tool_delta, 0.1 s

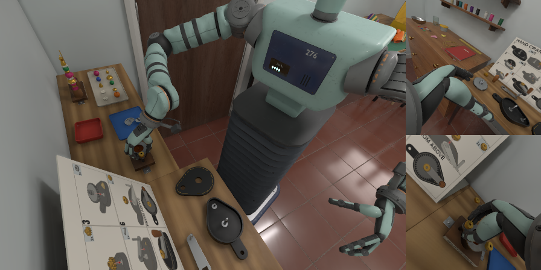R -156 541 378, 1 100 0, -84 1 -54, 25, tips 12 20 105, 20 58 105, 5 58 105. L 341 447 141, -88 45 12, 4 -19 98, 81, tips 13 10 103, 18 -89 104, 3 -89 105. Base. Camera 601, 6 76 65, 100 -8 0

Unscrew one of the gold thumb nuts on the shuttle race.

R500500499499499555492t500506500i500496500m500495500 L500500500 B500500500
